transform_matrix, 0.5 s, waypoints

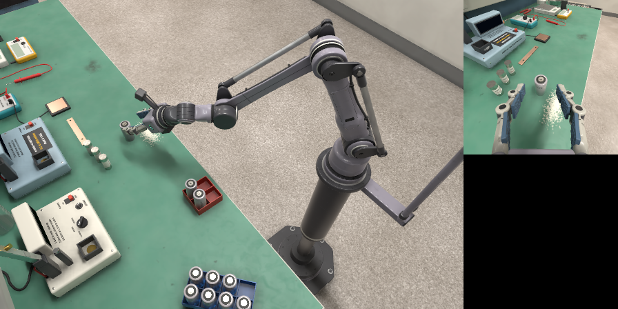R 458 -470 104, 38 -74 -56, -89 -46 0, 60. Camera 638 250 871, -36 -47 -81, -79 61 0
matrix: 0.256 -0.890 0.378 0.458 -0.495 -0.457 -0.739 -0.470 0.830 0.002 -0.557 0.104; gripper: 0.060

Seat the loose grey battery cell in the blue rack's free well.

matrix: 0.256 -0.890 0.378 0.477 -0.495 -0.457 -0.739 -0.509 0.830 0.002 -0.557 0.078; gripper: 0.049
